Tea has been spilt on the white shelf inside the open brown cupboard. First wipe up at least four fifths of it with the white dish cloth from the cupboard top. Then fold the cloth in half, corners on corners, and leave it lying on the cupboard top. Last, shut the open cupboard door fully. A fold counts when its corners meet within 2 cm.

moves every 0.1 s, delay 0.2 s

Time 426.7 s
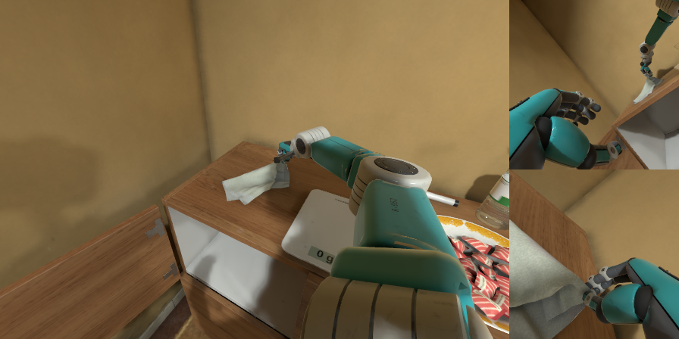C533 R517580383493596525471474592000t508532579i514538582m502540582r492534581l482536572e541545307 L445579259535556575496581442034t510491582i514447583m502447583r492446580l482445572e433563171 E440533

hold
hold
hold
hold
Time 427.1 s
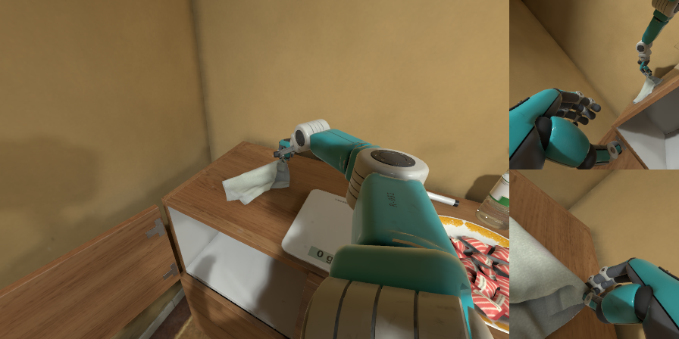C533 R517579382495598520471479593000t508532579i514538582m502540582r492534581l482536572e540544307 L446579259535556575496581442034t510491582i514447583m502447583r492446580l482445572e433563171 E440533

hold
hold
R502496494497500499500
R503495492495500499500
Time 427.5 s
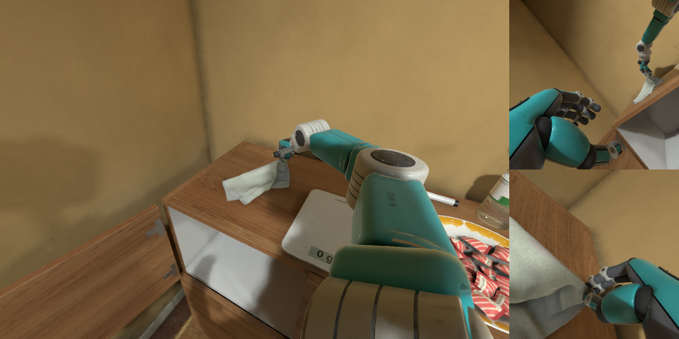C533 R517579382495598520471479593000t508532579i514538582m502540582r492534581l482536572e540544307 L445579259535556575496581442034t510491582i514447583m502447583r492446580l482445572e433563171 E440533

R503495491495501499500
R503496490495501498500
R503498488495501498500
R504499487496501499500
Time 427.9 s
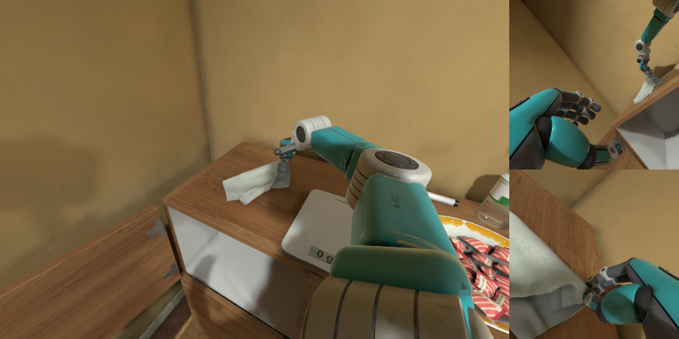C533 R518577380496599515471485594000t508532579i514538582m502540582r492534581l482536572e541544307 L445579259535556575496581442034t510491582i514447583m502447583r492446580l482445572e433563171 E440533

R504500487496501499500
R504499487496501499500
R503499488496502499500
R503499488497502499500
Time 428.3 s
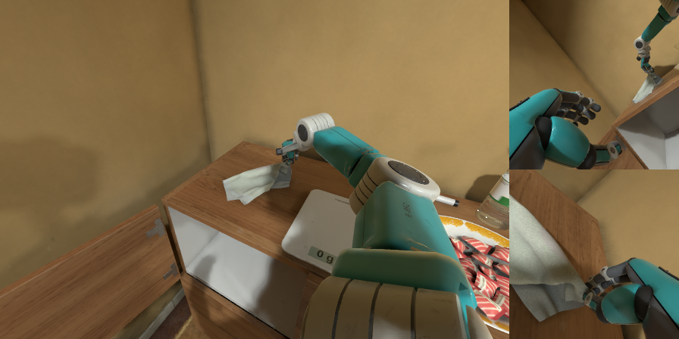C533 R519578376498600508472492596000t508532579i514538582m502540582r492534581l482536572e543547305 L446579259535556575496581442034t510491582i514447583m502447583r492446580l482445572e433563171 E440533

R503499492498501500500
R502499496499500500500
hold
hold
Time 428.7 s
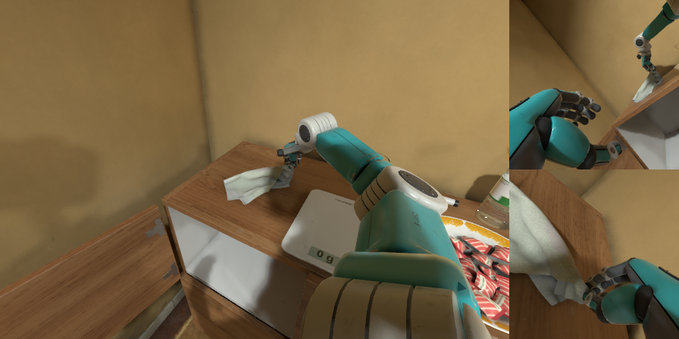C533 R521577372499600503474497596000t508532579i514538582m502540582r492534581l482536572e545550304 L445579259535556575496581442034t510491582i514447583m502447583r492446580l482445572e433563172 E440533

hold
hold
hold
R500500499502500500500
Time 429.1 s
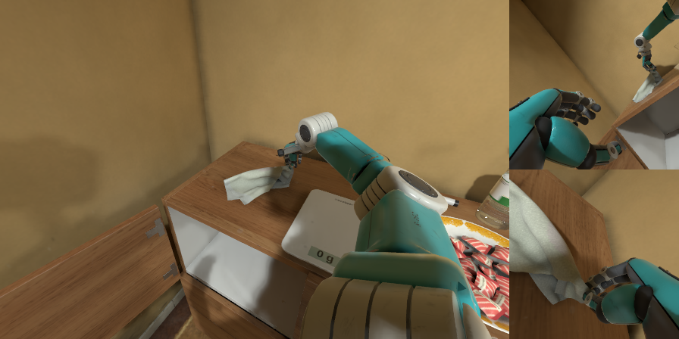C533 R521578372499600503474497596000t508532579i514538582m502540582r492534581l482536572e545549304 L445579259535556575496581442034t510491582i514447583m502447583r492446580l482445572e433563172 E440533

R500502500504500501500
R501503502505500502500
R501502503506500501500
R500502504506499501500
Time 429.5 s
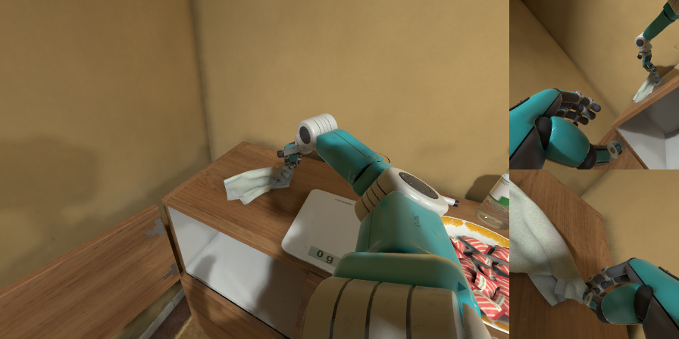C533 R520578372499600506474494596000t508532579i514538582m502540582r492534581l482536572e545550303 L445579259535556575496581442034t510491582i514447583m502447583r492446580l482445572e433563172 E440533

R499503505506499502500
R498503507507499502500
R498503507508499502500
R498503507508499502500
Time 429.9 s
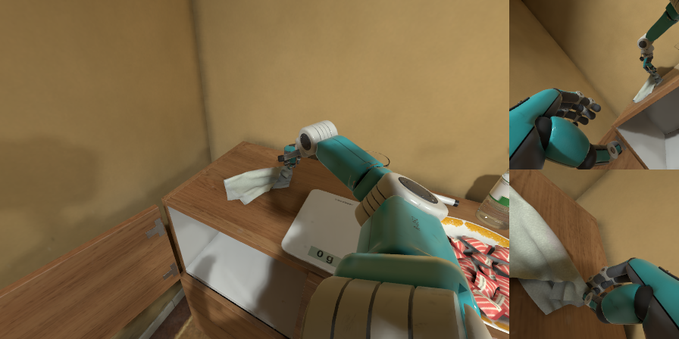C533 R520580375497599514473486595000t508532579i514538582m502540582r492534581l482536572e545552303 L445579259535556575496581442034t510491582i514447583m502447583r492446580l482445572e433563172 E440533

R499504507507499502500
R499505507507499502500
R498506506508499502500
R498507505508499502500
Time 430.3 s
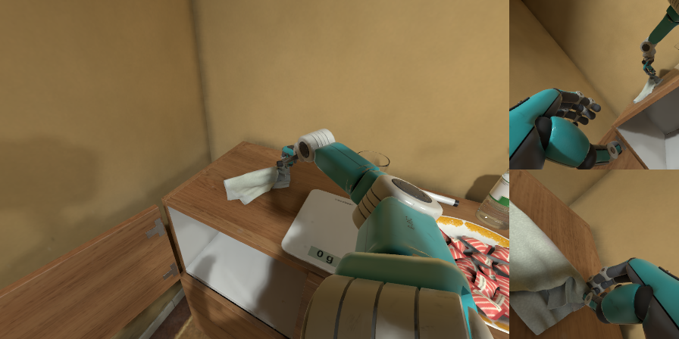C533 R519582379494597524472475593000t508532579i514538582m502540582r492534581l482536572e544553303 L445579259535556575496581442034t510491582i514447583m502447583r492446580l482445572e433563172 E440533

R499506504507499502500
R500503502e497498502
hold
hold
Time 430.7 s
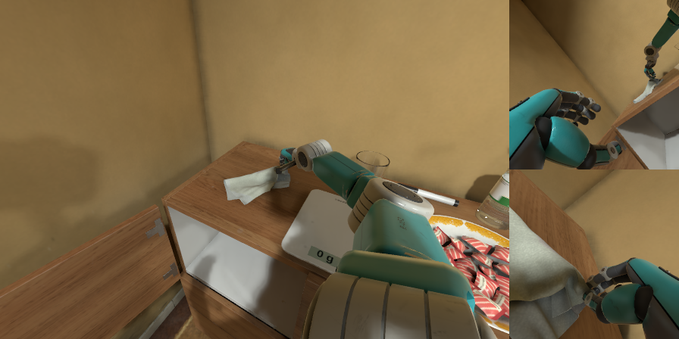C533 R518585383491593535472464589000t508532579i514538582m502540582r492534581l482536572e543554304 L445579259535556575496581442034t510491582i514447583m502447583r492446580l482445572e433563172 E440533

hold
R500494498497500499500
R500489497494500498500
R500488497492500498500
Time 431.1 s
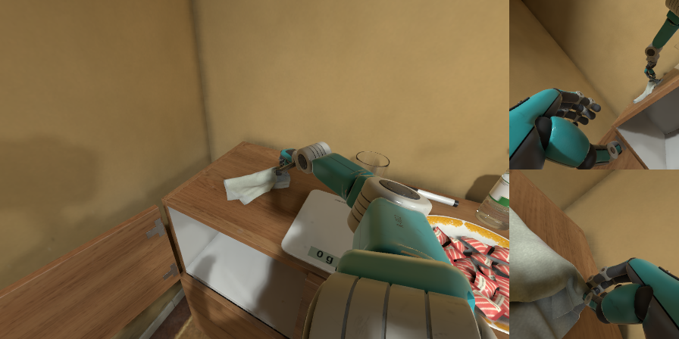C533 R518586383491593536472463589000t508532579i514538582m502540582r492534581l482536572e542554304 L445579259535556575496581442034t510491582i514447583m502447583r492446580l482445572e433563172 E440533

R500488496491500498500
R500488495492500498500
R501489494492500498500
R502491493493500498500
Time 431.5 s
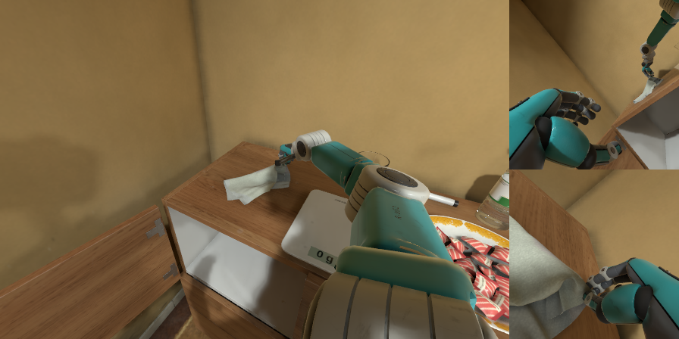C533 R518581382493597525471474592000t508532579i514538582m502540582r492534581l482536572e541549306 L445579259535556575496581442034t510491582i514447583m502447583r492446580l482445572e433563172 E440533

R503493491493500498500
R503495489494500498500
R503496489495501498500
R503498489496501499500
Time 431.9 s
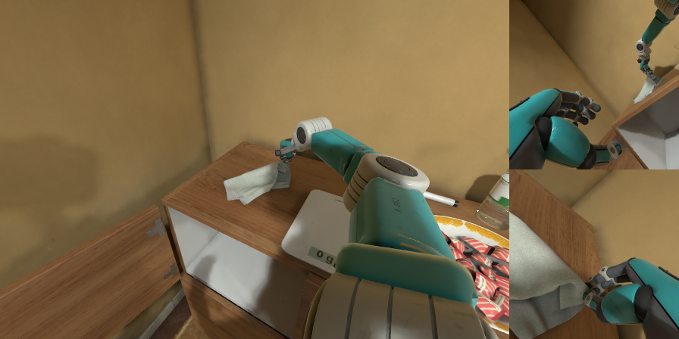C533 R518578380496599514470485594000t508532579i514538582m502540582r492534581l482536572e540546307 L445579259535556575496581442034t510491582i514447583m502447583r492446580l482445572e433563172 E440533

R504499488497501499500
R504499488497501499500
R504499488497502499500
R503499488497502499500
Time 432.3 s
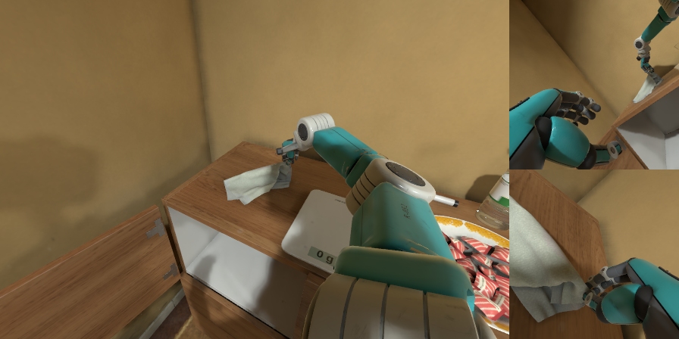C533 R520578376498600508471492595000t508532579i514538582m502540582r492534581l482536572e542548306 L445579259535556575496581442034t510491582i514447583m502447583r492446580l482445572e433563172 E440533

R503499489497501499500
R503500493
hold
hold
